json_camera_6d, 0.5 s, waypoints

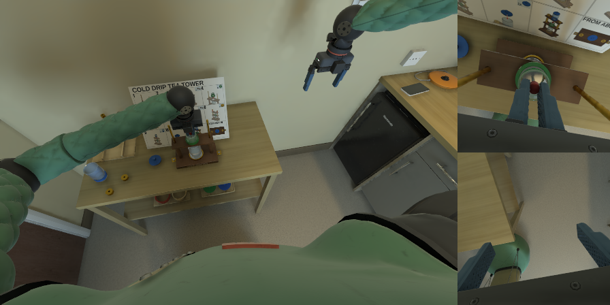R 348 -255 723, 0 55 84, 98 -16 11, 110. L -158 -83 787, -5 38 92, 98 -15 11, 12. Base. Camera 806, 0 -55 -84
{"right": {"position": [0.348, -0.255, 0.723], "rotation": [-0.194, -0.821, 0.537, 0.981, -0.161, 0.108], "gripper": 0.110}, "left": {"position": [-0.158, -0.083, 0.787], "rotation": [-0.182, -0.913, 0.364, 0.982, -0.152, 0.111], "gripper": 0.012}, "base": [0.000, 0.000, 0.000]}

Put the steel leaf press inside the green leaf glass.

{"right": {"position": [0.348, -0.254, 0.723], "rotation": [-0.194, -0.821, 0.538, 0.981, -0.162, 0.106], "gripper": 0.110}, "left": {"position": [-0.158, -0.083, 0.787], "rotation": [-0.184, -0.916, 0.356, 0.982, -0.158, 0.101], "gripper": 0.032}, "base": [0.000, 0.000, 0.001]}
